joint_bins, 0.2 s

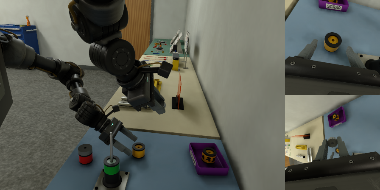R joints 134 17 -126 130 -47 -25 -134, 538 -99 297, 67 23 -71, -27 -81 -52, 26. L joints 56 39 -100 120 12 -55 -112, 517 83 47, 72 -44 -54, -52 -85 0, 82. Torso joints 748. Base. Camera 312 -558 528, 33 87 -37, 94 -34 4

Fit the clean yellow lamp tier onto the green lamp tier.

128 128 128 128 128 128 129 0 127 119 130 110 124 137 133 190 128 128 128 128
